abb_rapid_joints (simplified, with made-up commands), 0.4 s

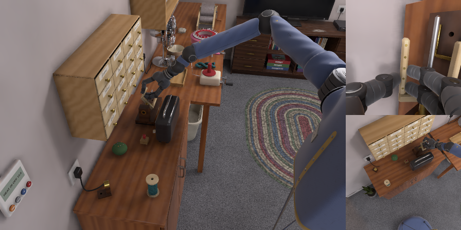R joints 104 60 -123 93 -24 -9 -71, 1000 -468 137, 69 19 -70, -69 -12 -72, 5, tips 0 -15 177, 15 13 178, -15 13 178. Torso joints 696. Camera 424 762 1074, 24 -73 -63, -95 -32 0
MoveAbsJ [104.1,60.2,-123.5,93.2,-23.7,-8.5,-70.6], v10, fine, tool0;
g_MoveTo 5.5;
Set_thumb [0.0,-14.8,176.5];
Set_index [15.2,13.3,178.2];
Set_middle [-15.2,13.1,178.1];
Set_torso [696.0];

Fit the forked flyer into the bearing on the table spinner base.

MoveAbsJ [104.1,60.2,-123.4,93.5,-23.8,-8.7,-70.4], v10, fine, tool0;
g_MoveTo 0.0;
Set_thumb [0.0,-0.1,170.4];
Set_index [15.2,2.0,173.5];
Set_middle [-15.2,1.8,173.4];
